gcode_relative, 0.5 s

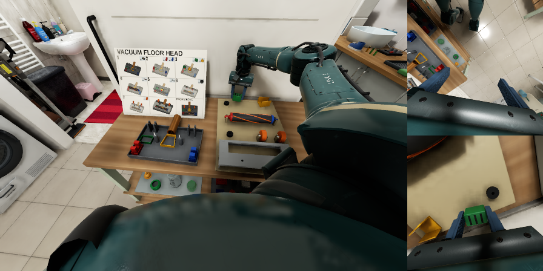R 523 -559 892, 0 0 -100, 79 62 0, 45. L 364 203 1162, 0 0 -100, 0 100 0, 110. Base. Head -34 49. Camera 94 -44 1300, 55 -37 -75, -57 -82 0

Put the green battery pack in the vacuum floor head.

T1 G91 G1 X-12.7 Y46.7 Z54.2 A0.0 B0.0 C0.0 S35.6
